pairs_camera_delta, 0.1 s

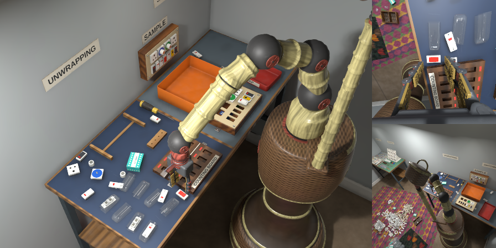R -20 243 1628, 1 65 76, -76 -48 43, 56. Base. Camera 1474, 0 -66 -75

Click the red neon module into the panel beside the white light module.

position x=-2 y=+17 z=+16 rotation rx=-0.7 ry=-0.4 rz=+0.6 | base forward=+0 left=+0 turn_left=+0.0
